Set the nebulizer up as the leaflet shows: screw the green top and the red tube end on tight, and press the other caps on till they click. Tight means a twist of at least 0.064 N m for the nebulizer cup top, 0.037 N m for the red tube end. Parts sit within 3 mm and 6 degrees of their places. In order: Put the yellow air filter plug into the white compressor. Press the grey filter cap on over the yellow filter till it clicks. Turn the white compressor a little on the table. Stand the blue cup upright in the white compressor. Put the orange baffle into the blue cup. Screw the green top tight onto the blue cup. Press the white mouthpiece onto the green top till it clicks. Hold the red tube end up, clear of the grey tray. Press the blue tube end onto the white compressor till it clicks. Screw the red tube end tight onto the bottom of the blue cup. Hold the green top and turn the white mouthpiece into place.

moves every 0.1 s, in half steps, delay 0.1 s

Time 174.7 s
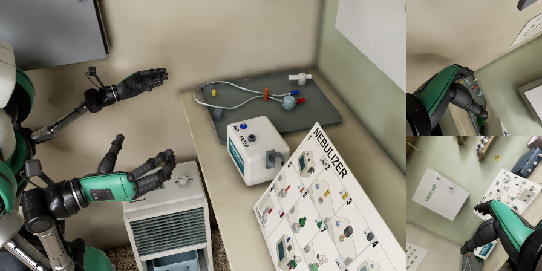C539 R463635401549489587587501451096t515488623i521606624m504606625r487607622l472604602e401724385 L449685546593484468468497405096t515512623i521394624m504394625r487393622l472396602e323734530

hold
Lm500502500
Li498500500m500519499r500511501l500502501
Li496500500m500544485r500542494l502524507
Li495500500m502555462r502563467l506554496
Lm502541456r503551448l507561468
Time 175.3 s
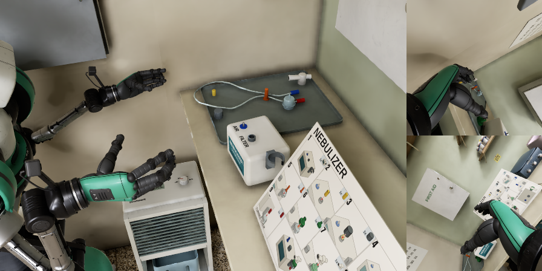C539 R463635401549489587587501451096t515488623i521606624m504606625r487607622l472604602e401724385 L449685546593484468468497405086t515512623i518395624m504428617r487423620l473411608e323734530

Li498500500m502517469r502523457l505538455
Ll501511465
Lm500501494l500500486
Lm500500496r500500498l500499494
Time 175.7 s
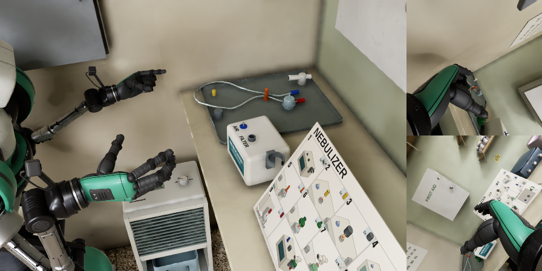C539 R463635401549489587587501451096t515488623i521606624m504606625r487607622l472604602e401724385 L449685546594484468468497405072t515512623i516395624m506456579r490460571l479462566e323734530

Rm500498500 Lr500500498
Ri498500500m500481499r500489501l500498501 Lr500500498
Ri496500500m500456485r500458494l502476507 Lr500500498
Ri495500500m502445462r502437467l506446496
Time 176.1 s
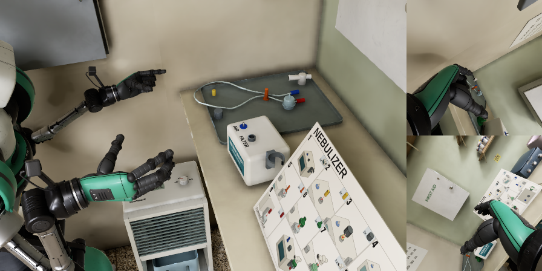C539 R463635401549489587587501451096t515488623i520606624m504594625r487599622l472602603e401724385 L449685546593484468468497405072t515512623i515395624m506456575r490461568l478461560e323734530

Rm502459456r503450448l507439468 Lr500500498
Ri498500500m502483469r502477457l505462455 Lr500499499
Rl501489465 Lr500499499
Rm500499494l500500486
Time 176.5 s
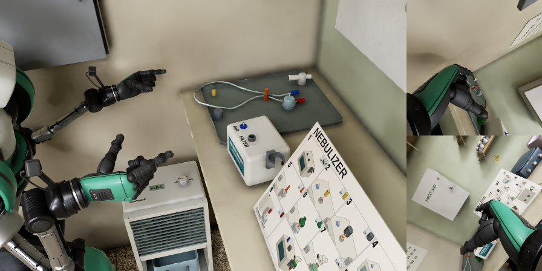C539 R463635401549489587587501451071t515488623i516605624m506544580r490540572l479538570e401724385 L449685546593484468468497405072t515512623i515395624m506456575r490460567l478461560e323734530

Rm500500496r500500498l500501494
Rm500500497r500500498
R498498506500498500500r500500498
R495498511500494500500r500500498e499498493
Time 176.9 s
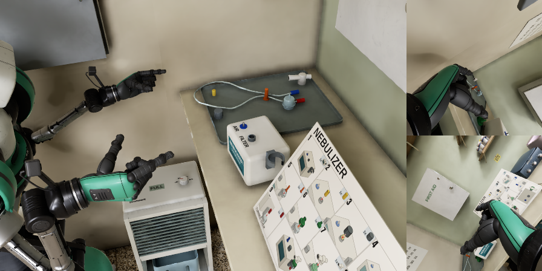C539 R463635401549489587587501451072t515488623i515605624m506544575r490539569l478539560e401724385 L449685546593484468468497405072t515512623i515395624m506456575r490460566l478461560e323734530

R492496520500490500500e497498486
R489496528500486500500r500500498e495498481
R486496535500480500500r500501499e494496478
R482496540499476502500r500501499e493494474
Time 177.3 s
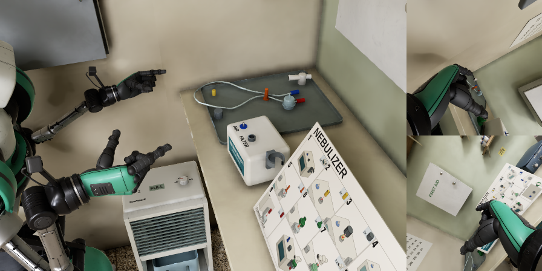C539 R461635405543489590590501457072t515488623i515605624m506544575r490539567l478539560e401724383 L449685546594484468468497405072t515512623i515395624m506456575r490460566l478461560e323734530

R477498547498472504500e493492469
R471500555500468504500e491492464
R465504559501464507500e489490459
R460508561501460513500e488486454
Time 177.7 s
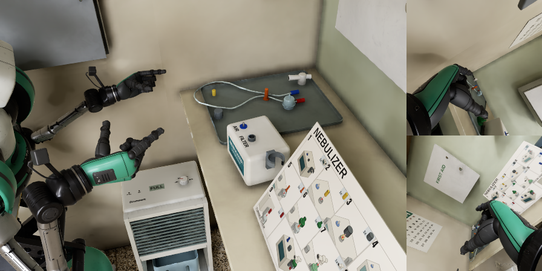C539 R455634417522490597597504478072t515488623i515606624m506544575r490540566l478539560e399722376 L449685546594484468468497405072t515512623i515395624m506456575r490460566l478461560e323734530

R456510562501456518500e489482452
R449514561503454520500e485480451
R446518560504452527500e484478448
R441520556504452534500e483472446
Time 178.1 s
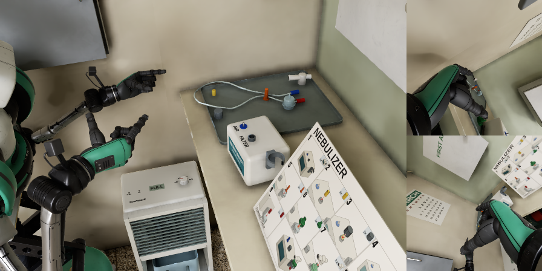C539 R444637430493489599598516509072t515488623i515606624m506544575r490540566l478539560e397719367 L449685546594484468468497405072t515512623i515395624m506456575r490460566l478461560e323734530

R439520551504450543500e483466446
R437520544506450550500e481462445
R439518538505452556500e481458445
R444516531504454564500e481452445
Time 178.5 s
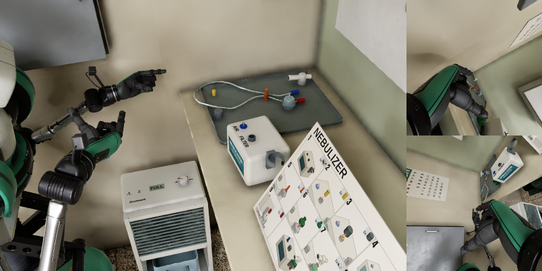C539 R430640440465478591580544542072t515488623i515606624m506544575r490540566l478539560e393713356 L449685546593484468468497405072t515512623i515395624m506456575r490460566l478461560e323734530

R451510525505456573500e481446447
R458504518506460582500e482444449
R469498513505464588500e482444454
R481492510506468597500e485444462
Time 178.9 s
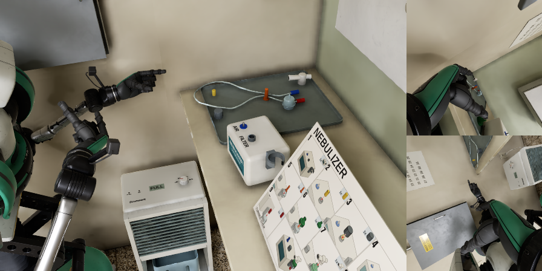C539 R420641444458453577532572561072t515488623i515606624m506544575r490540566l478539560e389702345 L449685546594484468468497405072t515512623i515395624m506456575r490460566l478461560e323734530

R493482508504472607500e488448467
R502476505504472618500e491454475
R511474505504472624500e493458480
R520478504502470628500e493460484
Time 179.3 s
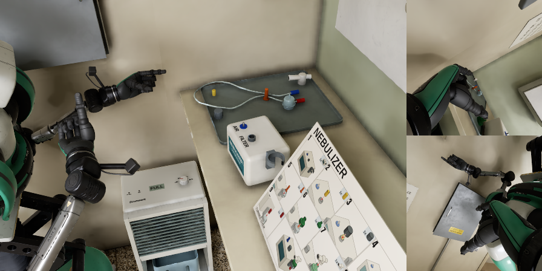C539 R421636445491428569460566563072t515488623i515606624m506544575r490540566l478539560e386692337 L449685546594484468468497405072t515512623i515395624m506456575r490460566l478461560e323734530

R529486503499468629500e494464487
R535492503499468631500e494464487
R542504504501468632500e493464486
R545514505501468632500e496464490
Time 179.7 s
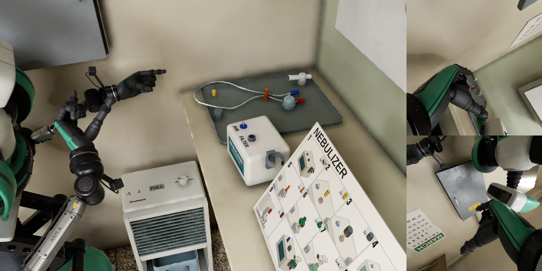C539 R428634446534440572414512550072t515488623i515606624m506544575r490540566l478539560e385683334 L449685546593484468468497405072t515512623i515395624m506456575r490460566l478461560e323734530

R548522504504468629500e497462492
R548530504505470627500e495468491
R546536504507474626500e494466493
R542542502509476622500e495466496
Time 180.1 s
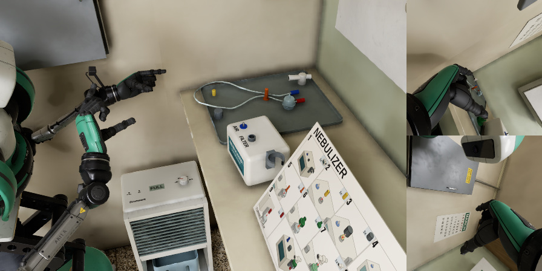C539 R438640448553483583432433530072t515488623i515606624m506544575r490540566l478539560e384675332 L449685546593484468468497405072t515512623i515395624m506456575r490460566l478461560e323734530

R540548501512478619500e495468496
R538548498514480614500
R534550496517484608500
R531550493517488602500
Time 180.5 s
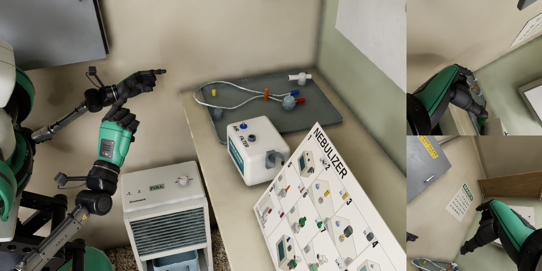C539 R446650448537516592503401516072t515488623i515606624m506544575r490540566l478539560e383668331 L449685546593484468468497405072t515512623i515395624m506456575r490460566l478461560e323734530

R529548492519492596500
R527544492520494588500
R523542490521496582500
R520538487520500573500
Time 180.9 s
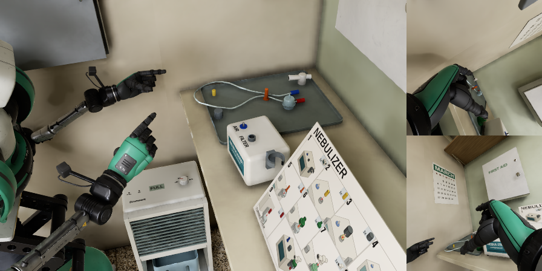C539 R452662446513520597571430505072t515488623i515606624m506544575r490540566l478539560e382663331 L449685546594484468468497405072t515512623i515395624m506456575r490460566l478461560e323734530

R519534486521502567500
R517532485519504560500
R516530487518504552500
R513526488515504543500
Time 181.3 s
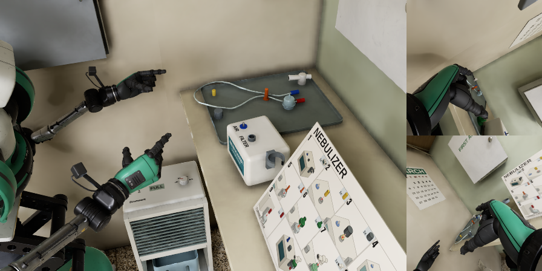C539 R456669444506509599595469497072t515488623i515606624m506544575r490540566l478539560e382658331 L449685546594484468468497405072t515512623i515395624m506456575r490460566l478461560e323734530

R511522489514504536500
R506518490510504530500
R505512493508502523500
R504508495505502515500
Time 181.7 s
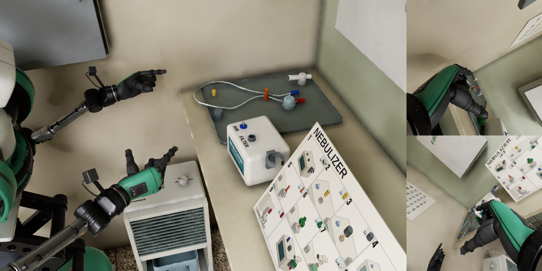C539 R458673442507502600600494493072t515488623i515606624m506544575r490540566l478539560e381656331 L449685546594484468468497405072t515512623i515395624m506456575r490460566l478461560e323734530

R502506496503502508500
hold
hold
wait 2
R500500500e500506500
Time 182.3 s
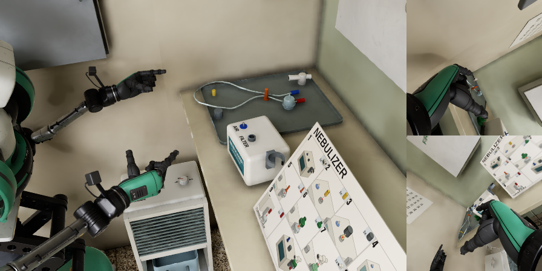C539 R458674441508500600600499492072t515488623i515606624m506544575r490540566l478539560e381655331 L449685546593484468468497405072t515512623i515395624m506456575r490460566l478461560e323734530

Re497512497
hold
hold
hold
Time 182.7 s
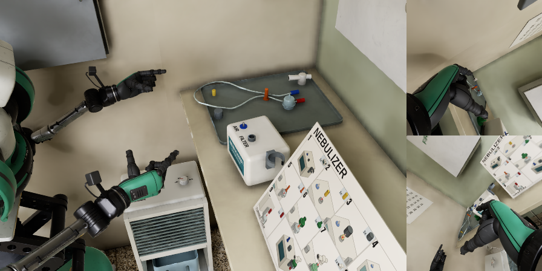C539 R459674441508500600600499492072t515488623i515606624m506544575r490540566l478539560e381657331 L449685546593484468468497405072t515512623i515395624m506456575r490460566l478461560e323734530

hold
R499506508496496490500t500504501i500497501 L511488483501498507500t500496501i500503501
R498514516493490480500t500509502i500491502 L525474465502494516500t500491501i500509501
R499518519492486473500t500511501i500489501 L537460446505490526500t500489501i500511501e595510510
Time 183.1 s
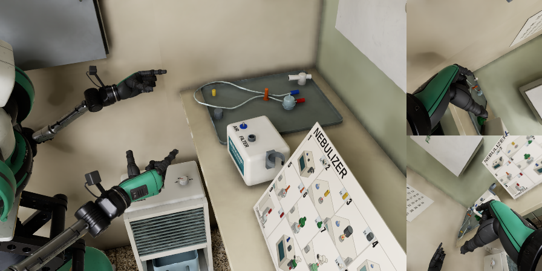C539 R458674442507501600600497493071t515489623i515605624m506544575r490540566l478539560e381659331 L450685545594486469468497405071t515511623i515395624m506456575r490460566l478461560e324734530

R498520521490486470500t500513500i500488500 L541452435505490530500t500487500i500512500e624506509
R500520522489488470500t500510500i500489500 L537446431506490533500t500488500i500513500e641496499
R499520523489488470500t500511500i500488500 L530448432504490532500t500487500i500513500e644484485
R497518523489488470500t500513500i500487500 L521458444505490526500t500486500i500513500e619476483
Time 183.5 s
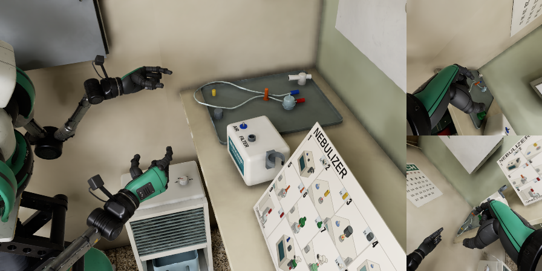C539 R458679447498508600596474504046t515505625i516588625m506544575r490540566l478539560e383676332 L459675531597508476477494403044t515494624i516413625m506456575r490460566l478461560e348735531

R495520522489486470500t500506500i500495500m500500499r500500499l501500499 L515472458503492519500t500487500i500512500e586472496
R495520522489486470500t501522497i501480497m500500497r500500497l501500498 L508484480502496512500t500490500i500511500e545480505
R495518524489486469500t500501500i500498500m500499500r501500500l501500500 L502494494500500504500t500492500i500504500e517490507
R495518522490488472500t500501500i500497500m500500501r500500501 Lt500499500i500504500
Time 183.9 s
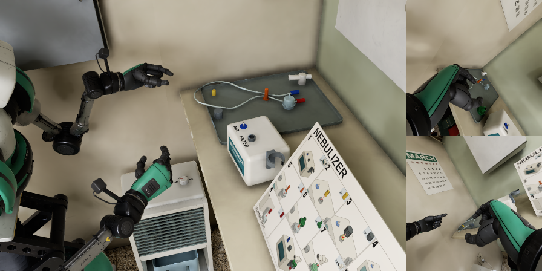C539 R457683451491516598589457515028t515517624i516576625m506544573r490540565l479539559e388681335 L461670524596519481482494402024t515481624i516427625m506456575r490460566l478461560e367730529

R497514518492490477500t499494501i499507501l500500501 Lt500498500i499502500
R499508508494494487500 Lt500497499i500505499m500500499r500500499l501500499
Lt501485497i501514497m500500497r500500497l501500497
Rt500499500 Lt500498500i500502500m500501500r501500500l501500500
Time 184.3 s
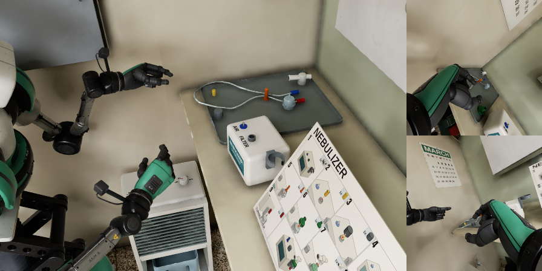C539 R456687455487524596580445524027t515517625i515576625m506544574r490540566l479539560e392683337 L461670524596520481482494402017t515476624i515432625m506456574r490460566l479461560e367730530

Lt501491498i501508498m500500499r500500499l500500499
Lt499507502i499493502m500500502r500500501l500500501
hold
Lr500500501l500500501 B501497500
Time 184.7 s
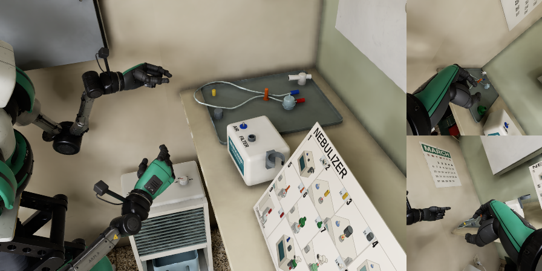C539 R456687455487524596580445524028t515517625i515576625m506544574r490540566l479539560e392683337 L461670524596520481482493402010t515471624i516435625m506457574r490460565l479461559e367730530

B504489499
B509477497
B514464495
R506502491 B517453494
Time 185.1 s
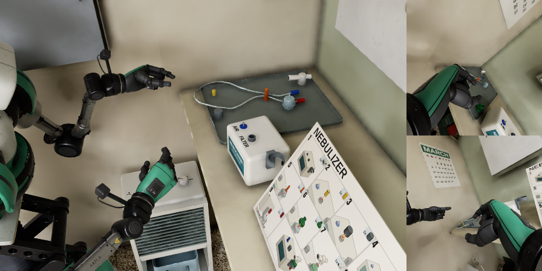C539 R459686449488524596580445524028t515517625i515576625m506544574r490540566l479539560e394683333 L465670519596519480481493402017t515476625i515431626m506457575r490460566l479461560e370730526

B520445494
B522441493
B523439493
B523439492
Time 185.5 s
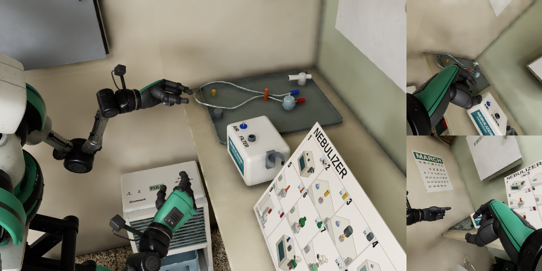C539 R472687425490524597580445522028t515517625i515576625m506544574r490540566l479539560e404683312 L479670494596520478479494402017t515476625i515431626m506457575r490460566l479461560e383730505

B522441493
B520447493
B516456495
R496498505 B512467496
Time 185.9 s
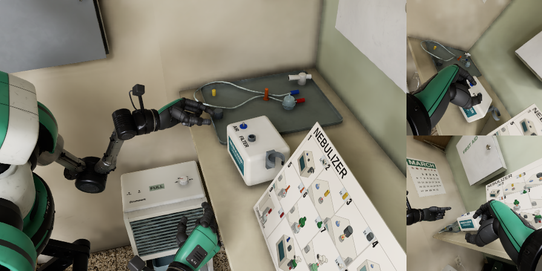C539 R485687400492523597581445520028t515517625i515576625m506544574r490540566l479539560e415683289 L494670469595520477477494403017t515476625i515431626m506457575r490460566l479461560e398730482

B508479498
B505491499
B506497499
B513498500
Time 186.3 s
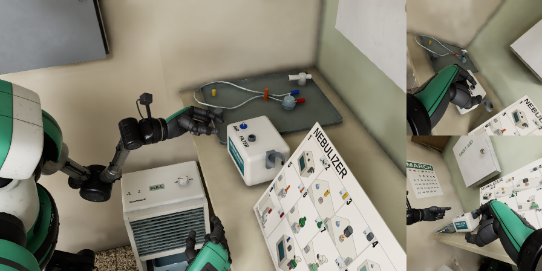C539 R489687393492523597581445520028t515517625i515576625m506544574r490540566l479539560e419683279 L498670462595520476477494403017t515476625i515431626m506457575r490460566l479461560e404730473

B523495500
B531493500
B535492500
B533493500
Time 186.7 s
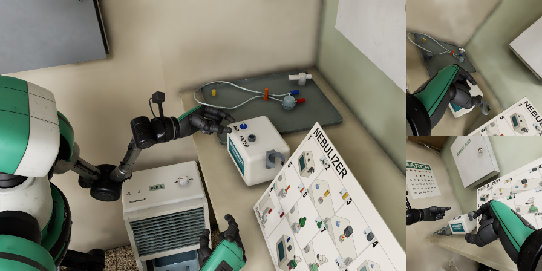C539 R497687393493524597581445520028t515517625i515576625m506544574r490540566l479539560e427683279 L506670462595519476477493403017t515476625i515431626m506457575r490460566l479461560e412730472

B528494500
B519496500
B509498500
hold
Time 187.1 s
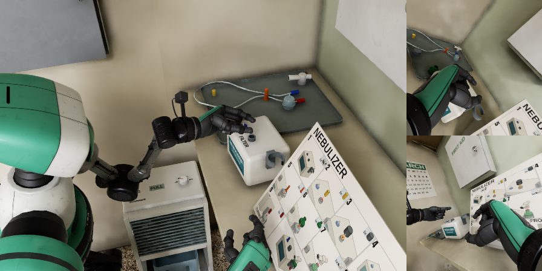C539 R510687392492524597581445520028t515517625i515576625m506544574r490540566l479539560e440683278 L519671461595520476477493403017t515476625i515431626m506457575r490460566l479461560e424730471

hold
hold
hold
hold
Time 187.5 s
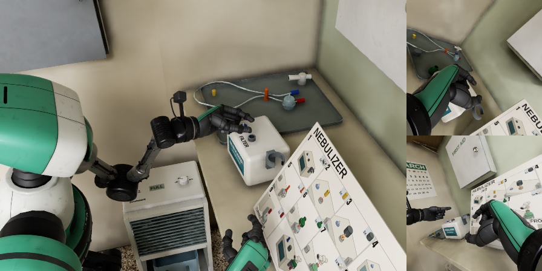C539 R509687392492524597581445520028t515517625i515576625m506544574r490540566l479539560e440683278 L518670461595519476477494403017t515476625i515431626m506457575r490460566l479461560e425730471

hold
hold
R501496498496506505500 L493504525501500504500
R503496497490512511500 L487510555503500510500
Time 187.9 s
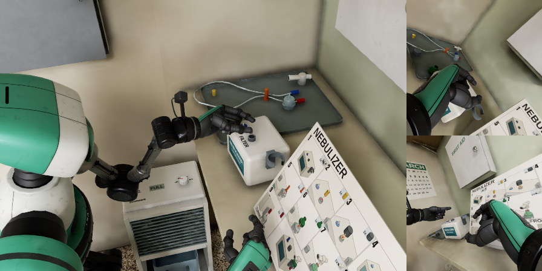C539 R510687392493524597581445520028t515517625i515576625m506544574r490540566l479539560e440683278 L519670461595520476477493403017t515476625i515431626m506457575r490460566l479461560e425730471

R503494497489514513500 L479516584504498514500
R503494499489516513500 L474518601505498517500e467496548
R503496499488516515500 L471520608506498519500e463494553
R503496497487514514500 L468520610506498519500e462492548
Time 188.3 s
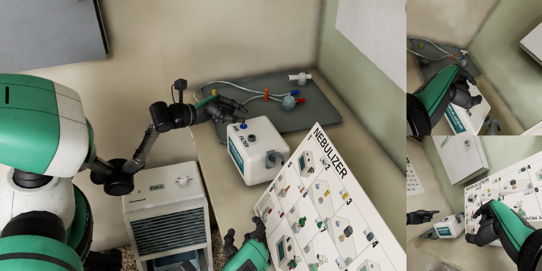C539 R511686391500531595588455514028t515517625i515576625m506544574r490540566l479539560e438681276 L514674479593530477478494403017t515476625i515431626m506457575r490460566l479461560e420730478

R506494496487514512500 L466522609506498519500e463492540
R506492496489516513500 L465522606506496519500e462492537
R503494497488516515500 L465522606506496519500e467488535
R503494497488516515500 L466520609506498519500e469486534
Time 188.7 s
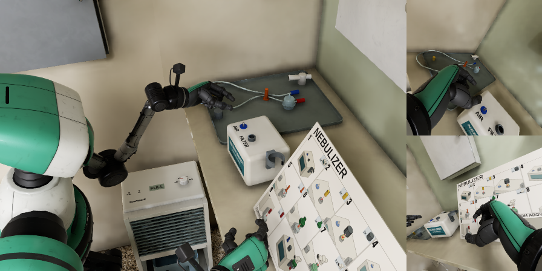C539 R512685390507539592593465508028t515517625i515576625m506544574r490540566l479539560e436682276 L507679501588543480480495402017t515476625i515431626m506457575r490460566l479461560e411728487

R505494498487516513500 L468522610506498519500e474484533
R505494498487516512500 L468520610506496519500e477482535
R505494498489514513500 L469522608506496519500e480482533
R504494499490512511500 L469522608506498519500e482478534
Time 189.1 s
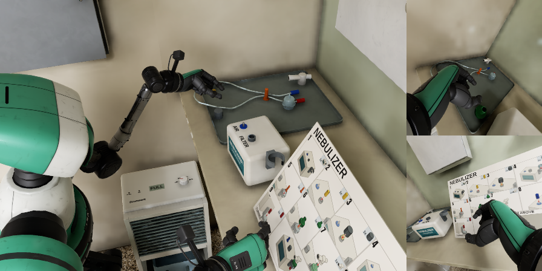C539 R514685389512547588596474500028t515517625i515576625m506544574r490540566l479539560e438682277 L501684521582554483482497402017t515476625i515431626m506457575r490460566l479461560e406725494

R503496499494508506500 L469522608504498518500e483476532
L469522608506496519500
L469522608506496519500
L472526605506498519500
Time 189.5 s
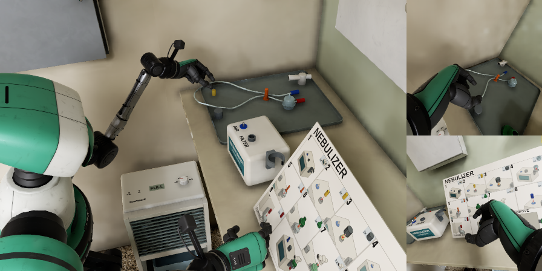C539 R514684389515551585598479496028t515517625i515576625m506544574r490540566l479539560e440683278 L494689547573567487484498401017t515476625i515431626m506457575r490460566l479461560e402720501

L484536590506498515500
L495546570505498510500
L506552542502498505500
L512546521501498503500
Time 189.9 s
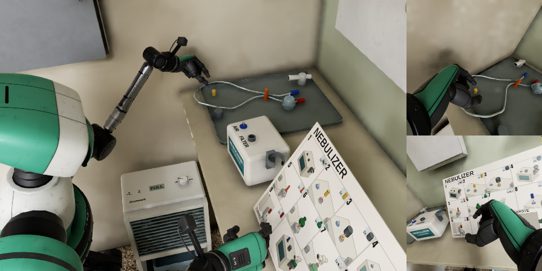C539 R514684389515551585598479496028t515517625i515576625m506544574r490540566l479539560e440683278 L491698564567574489484500401017t515476625i515431626m506457575r490460566l479461560e401716505

L510530508
hold
hold
hold
